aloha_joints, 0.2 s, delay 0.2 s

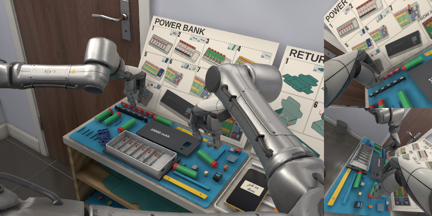R joints 58 53 -49 102 92 -65 -25, 651 -154 83, 0 0 -100, 21 98 0, 5, tips 17 36 122, 19 66 124, 7 47 80, -11 44 72. L joints 54 40 -56 100 29 -80 70, 736 155 47, 6 0 -100, -99 -9 -6, 3, tips 16 -36 134, 17 -65 135, 7 -47 80, -11 -43 72. Torso joints 650. Base. Camera 65 -489 604, 66 53 -53, 63 -78 0
[0.937, 0.702, -0.984, 1.747, 0.501, -1.392, 1.223, 0.03, 0.016, -0.036, 0.134, 0.017, -0.065, 0.135, 0.007, -0.047, 0.080, -0.011, -0.043, 0.072, 1.006, 0.927, -0.863, 1.782, 1.611, -1.139, -0.440, 0.04, 0.017, 0.036, 0.122, 0.019, 0.066, 0.124, 0.007, 0.047, 0.080, -0.011, 0.044, 0.072, 0.650, 0.000, 0.000, 0.000]

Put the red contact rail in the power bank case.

[0.914, 0.695, -0.993, 1.733, 0.477, -1.368, 1.226, 0.03, 0.017, -0.036, 0.134, 0.017, -0.065, 0.135, 0.007, -0.047, 0.080, -0.011, -0.044, 0.071, 1.006, 0.927, -0.863, 1.782, 1.611, -1.139, -0.441, 0.04, 0.017, 0.036, 0.122, 0.019, 0.065, 0.124, 0.007, 0.047, 0.080, -0.010, 0.043, 0.072, 0.650, 0.000, 0.000, 0.000]
